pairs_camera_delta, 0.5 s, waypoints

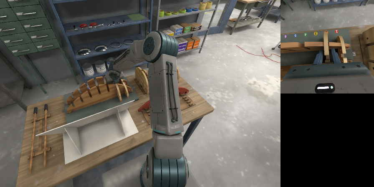R -186 -87 936, -21 24 95, 91 -31 28, 28. Base. Camera 1609, 0 -67 -74

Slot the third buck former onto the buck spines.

position x=+8 y=-38 z=-36 | base forward=+0 left=+0 turn_left=+0.0
